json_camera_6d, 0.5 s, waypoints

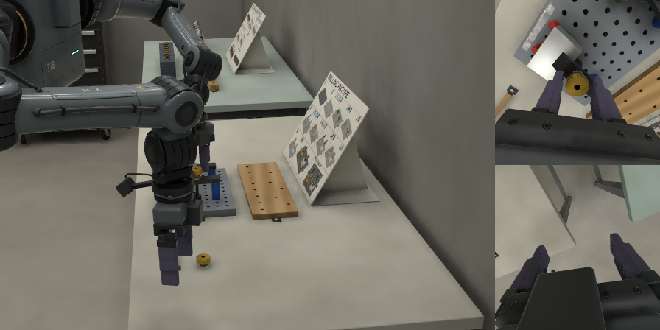R -120 168 1238, 2 93 35, -14 35 -92, 94. L -135 11 1908, 2 94 35, 78 -24 58, 42. Base. Camera 793, -2 -93 -35
{"right": {"position": [-0.120, 0.168, 1.238], "rotation": [0.990, 0.032, -0.138, -0.140, 0.354, -0.925], "gripper": 0.094}, "left": {"position": [-0.135, 0.011, 1.908], "rotation": [-0.628, -0.259, 0.734, 0.778, -0.237, 0.582], "gripper": 0.042}, "base": [0.000, 0.000, 0.000]}

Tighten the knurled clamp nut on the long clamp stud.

{"right": {"position": [-0.120, 0.168, 1.238], "rotation": [0.990, 0.032, -0.138, -0.140, 0.354, -0.925], "gripper": 0.094}, "left": {"position": [-0.135, 0.012, 1.909], "rotation": [-0.999, 0.031, -0.028, -0.037, -0.349, 0.936], "gripper": 0.002}, "base": [0.000, 0.000, 0.000]}
